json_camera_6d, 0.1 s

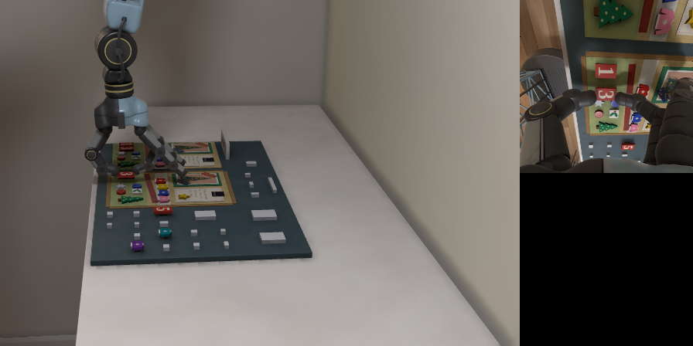R -288 0 1876, 3 94 35, 99 -8 12, 28, tips 0 -28 158, 30 118 163, 0 24 160, -30 118 163. Camera 1542, 3 -94 -34
{"arm": {"position": [-0.288, 0.000, 1.876], "rotation": [-0.141, -0.343, 0.929, 0.990, -0.075, 0.123], "gripper": 0.028, "thumb": [0.000, -0.028, 0.158], "index": [0.030, 0.118, 0.163], "middle": [0.000, 0.024, 0.160], "ring": [-0.030, 0.118, 0.163]}}

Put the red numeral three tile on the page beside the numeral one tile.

{"arm": {"position": [-0.290, 0.004, 1.882], "rotation": [-0.142, -0.346, 0.928, 0.990, -0.074, 0.124], "gripper": 0.026, "thumb": [0.000, -0.027, 0.157], "index": [0.030, 0.122, 0.159], "middle": [0.000, 0.022, 0.160], "ring": [-0.030, 0.122, 0.159]}}
